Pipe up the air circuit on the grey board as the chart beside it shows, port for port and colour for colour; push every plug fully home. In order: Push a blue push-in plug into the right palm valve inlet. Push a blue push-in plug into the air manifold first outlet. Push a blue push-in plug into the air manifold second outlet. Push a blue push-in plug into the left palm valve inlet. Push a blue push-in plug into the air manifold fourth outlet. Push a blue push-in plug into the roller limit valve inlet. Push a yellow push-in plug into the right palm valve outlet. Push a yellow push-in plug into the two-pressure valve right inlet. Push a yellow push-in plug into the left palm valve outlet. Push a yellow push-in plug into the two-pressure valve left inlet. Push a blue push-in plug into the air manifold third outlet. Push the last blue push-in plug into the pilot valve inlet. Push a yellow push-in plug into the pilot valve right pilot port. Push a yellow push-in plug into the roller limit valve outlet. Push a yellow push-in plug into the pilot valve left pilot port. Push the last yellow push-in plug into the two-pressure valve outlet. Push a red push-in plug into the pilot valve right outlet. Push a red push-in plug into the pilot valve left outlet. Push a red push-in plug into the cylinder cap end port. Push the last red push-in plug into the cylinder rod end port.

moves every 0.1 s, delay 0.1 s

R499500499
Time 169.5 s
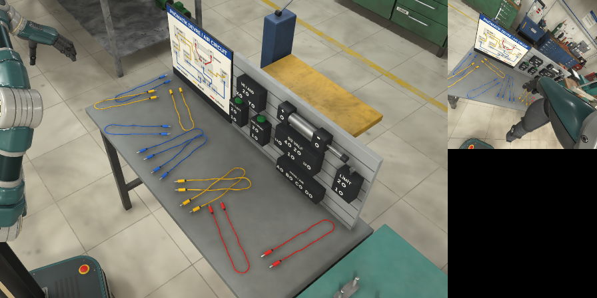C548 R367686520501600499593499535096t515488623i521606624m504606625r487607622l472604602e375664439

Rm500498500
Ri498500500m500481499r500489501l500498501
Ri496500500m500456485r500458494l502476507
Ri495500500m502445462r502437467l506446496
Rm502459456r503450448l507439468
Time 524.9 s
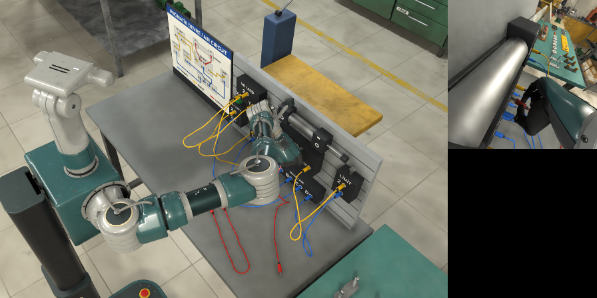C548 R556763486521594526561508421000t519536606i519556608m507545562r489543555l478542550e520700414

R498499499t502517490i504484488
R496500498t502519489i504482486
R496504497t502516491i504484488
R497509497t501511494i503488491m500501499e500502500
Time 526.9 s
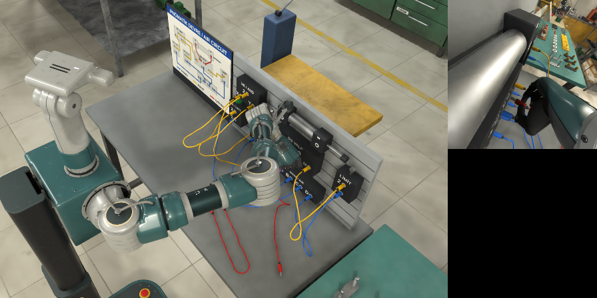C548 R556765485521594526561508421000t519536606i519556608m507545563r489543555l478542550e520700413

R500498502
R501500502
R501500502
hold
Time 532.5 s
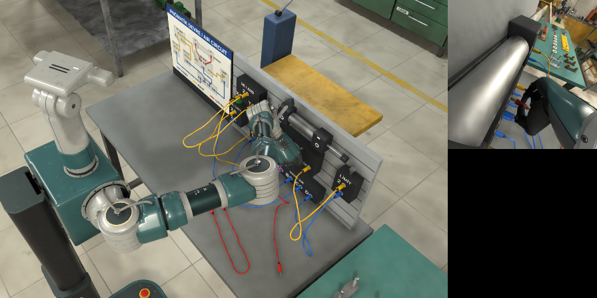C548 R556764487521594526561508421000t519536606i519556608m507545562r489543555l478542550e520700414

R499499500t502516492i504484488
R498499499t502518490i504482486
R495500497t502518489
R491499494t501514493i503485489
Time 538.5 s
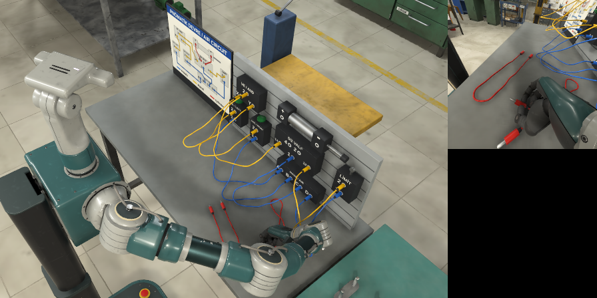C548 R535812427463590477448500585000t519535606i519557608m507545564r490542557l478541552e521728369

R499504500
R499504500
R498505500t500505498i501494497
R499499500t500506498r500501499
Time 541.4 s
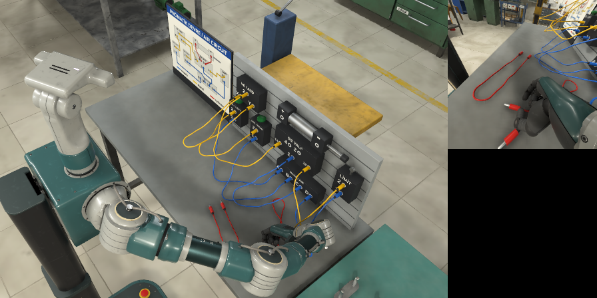C548 R537810427463590477448500585010t517529607i518565607m506543573r490540565l479539559e521728369

hold
R499498501500500500500
R498499500
hold
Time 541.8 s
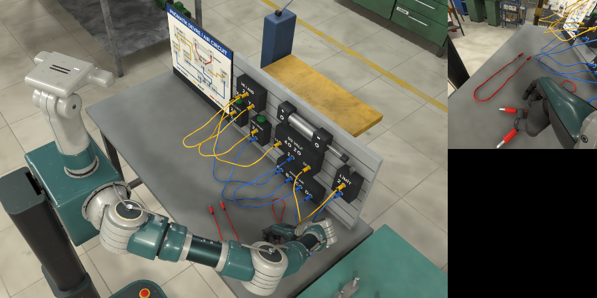C548 R538809427463590477447500585011t517529607i518565608m506544574r490540566l479539560e521727370

hold
hold
hold
hold
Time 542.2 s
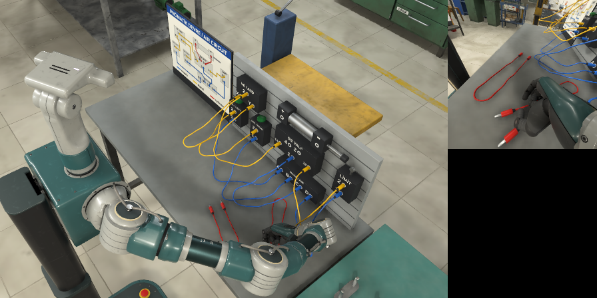C548 R538809427463590477448500585011t517529607i518565608m506544574r490540566l479539560e521727369

R499499498500495500500
R499499496500488500500
R499498493500481500500
R498498491500477500500
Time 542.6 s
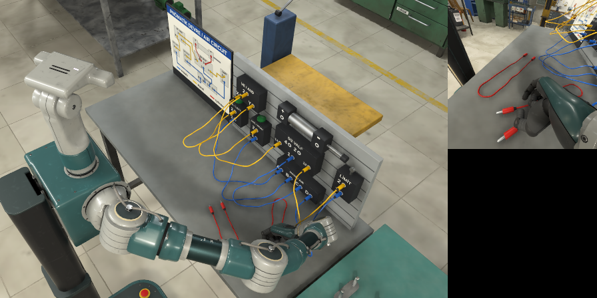C548 R538809426465590473438500579011t517529607i518565608m506544574r490540566l479539560e522728371

R498498492500479500500
R498499494500484500500e502499516
R499499496500491500500
hold
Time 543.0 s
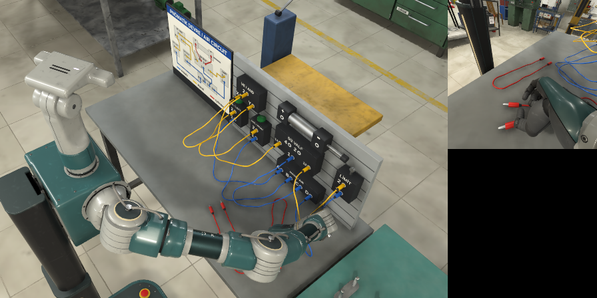C548 R538808422474590465419500559011t517529607i518565608m506544574r490540566l479539560e522728378

hold
hold
R497499499499496500500
R495499498499492500500
R493499497500486500500
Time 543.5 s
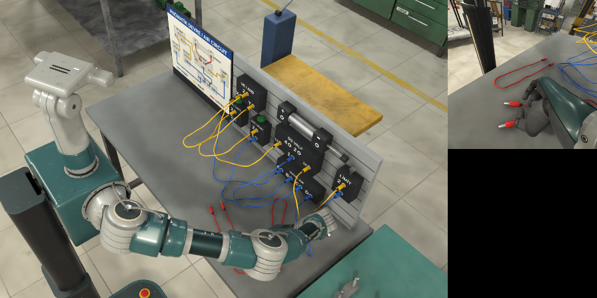C548 R538808422475590464418500557011t517529607i518565608m506544574r490540566l479539560e522727379

R491499495500481500500
R491499495500483500500
R494499497500488500500
R497499498500494500500
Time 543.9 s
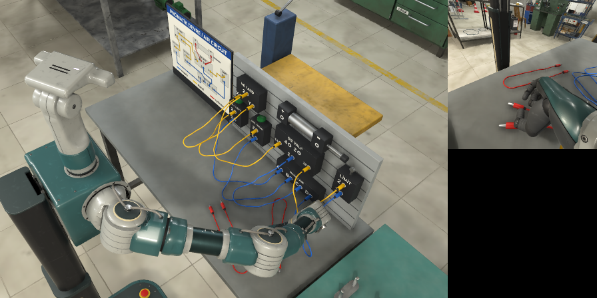C548 R536808420484590459407500536011t517529607i518565608m506544574r490540566l479539560e523727381

hold
hold
hold
R498500500
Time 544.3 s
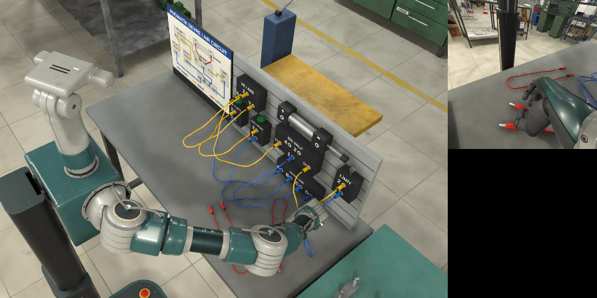C548 R535808419486590458405500531011t517529607i518565608m506544574r490540566l479539560e523727381

R498501500
R498502500
R498503500
R498505500
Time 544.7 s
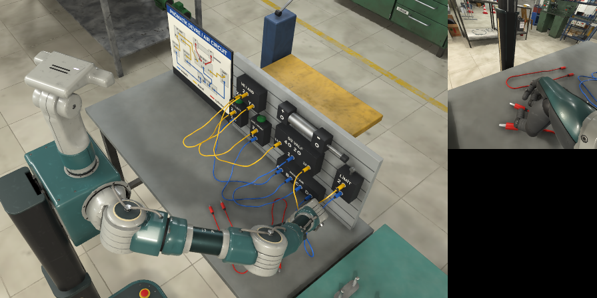C548 R535809419486590458405500532011t517529607i518565608m506544574r490540566l479539560e523727381

R499505499499499500500
R499505500
R499505500
R498505500
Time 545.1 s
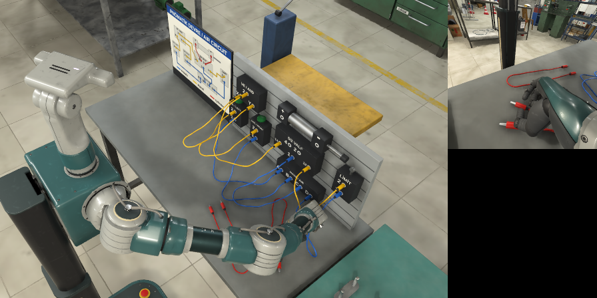C548 R535811419486589457405500531011t517529607i518565608m506544574r490540566l479539560e522729383

R498505500
R498506500
R499499499
Rt498500500
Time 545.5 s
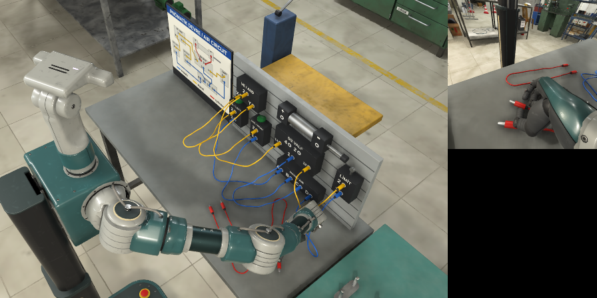C548 R535813420487590457405501531011t519529607i518565608m506544574r490540566l479539560e522729383

hold
hold
Rt499500500
hold
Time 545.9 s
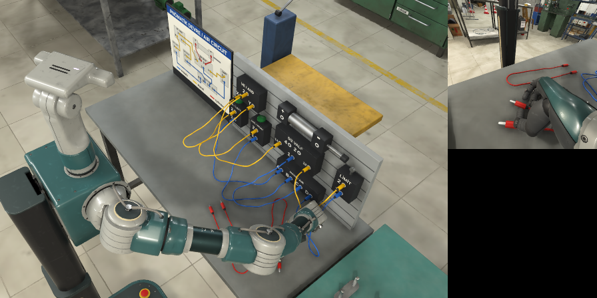C548 R535812419487589457405500531011t518529607i518565608m506544574r490540566l479539560e522729383

hold
R498499500
R498497500
R498496500
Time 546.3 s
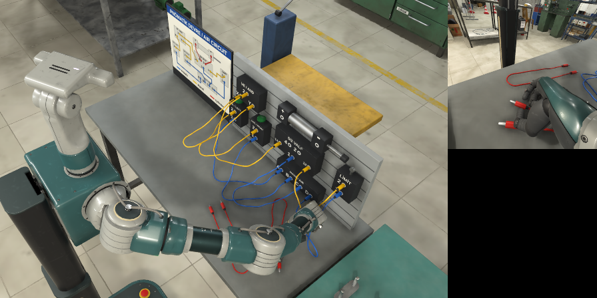C548 R535812419486589457405500531011t517529607i518565608m506544574r490540566l479539560e522729383

R496497501
R494499502
R493501502
R494502501t501500500
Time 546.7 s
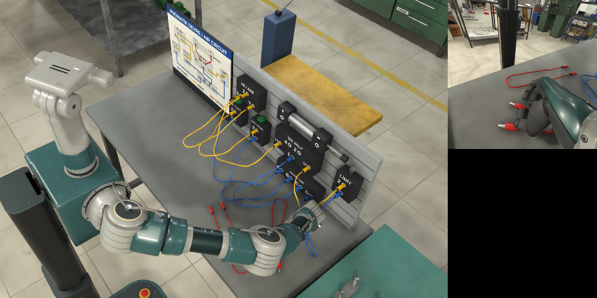C548 R534811420486589458405500531011t517529607i518565608m506544574r490540566l479539560e522729382

R495504501
R496505501
R497505501
R498505500
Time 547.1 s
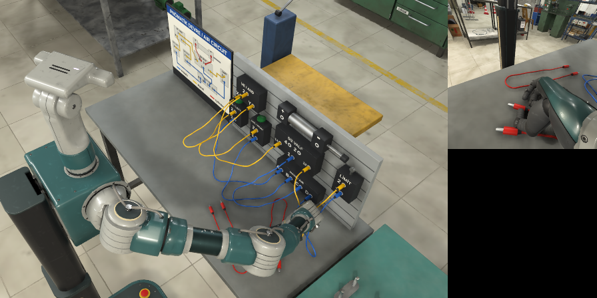C548 R533813420486589457405500531011t518529607i518565608m506544574r490540566l479539560e522730382

R498505500
R498505500
R499499500t499500500
hold
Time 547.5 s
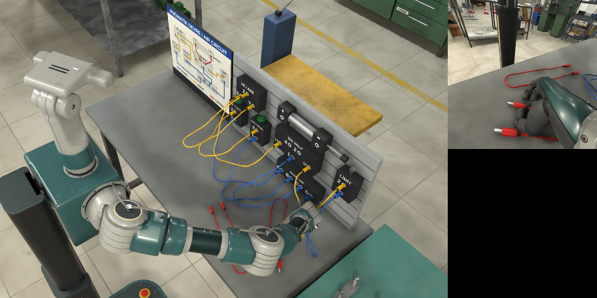C548 R532814420486590458405500531011t519529606i518565607m506544574r490540566l479539560e521731383

Ri499500500
hold
hold
hold
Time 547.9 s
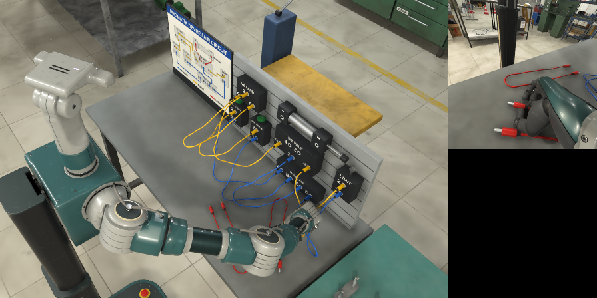C548 R532814420486589457405500531011t518529606i517565608m506544574r490540566l479539560e521731383

hold
Rt500501501i500499500
R498501499501497499500t500505500i501495500
R498503498501493499500
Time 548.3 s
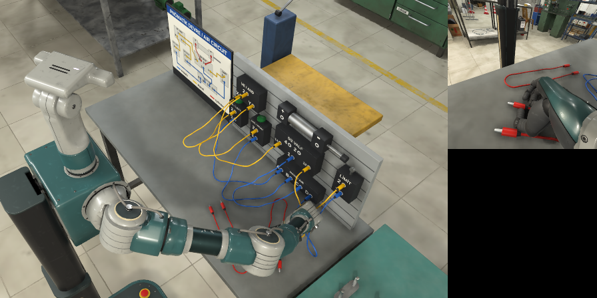C548 R532814420486589457405500531010t518529606i517565608m506544574r490540566l479539560e521731383

R498504498500491500500i501495500
R498505498500490500500i500496501
R498505498500492500500t499501501i500496501
Rt499502501i500496501
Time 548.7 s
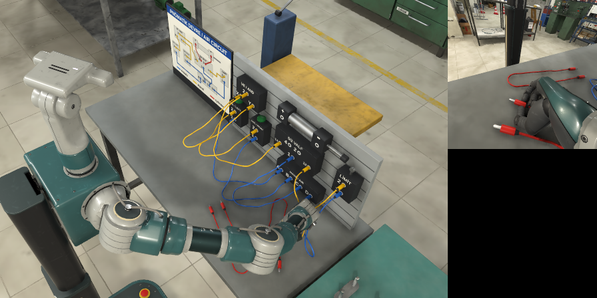C548 R532815420492590457402500520003t519533605i519559607m506544574r490540566l479539560e521731384

Rt499500500i499500500
R499506498t499503498i500498498m500500497r500500498l500500498
Rt499506497i501495497r500500497l501500497
R498505499t499505498m500500497
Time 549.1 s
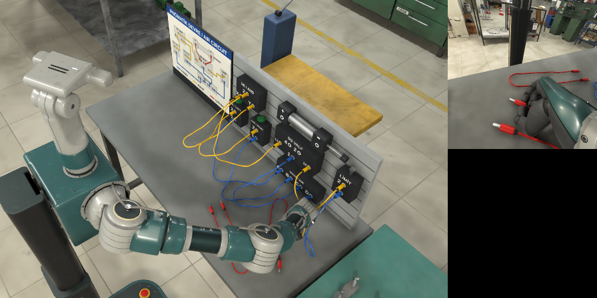C548 R533815420493590457401500517002t519534605i519558606m506544573r490540565l479539559e521731385

Rt499505499i501494499m500500497r500500497l501501497
Rm500500497r500500497
hold
Rt499506498m500500497r500500497l500500498
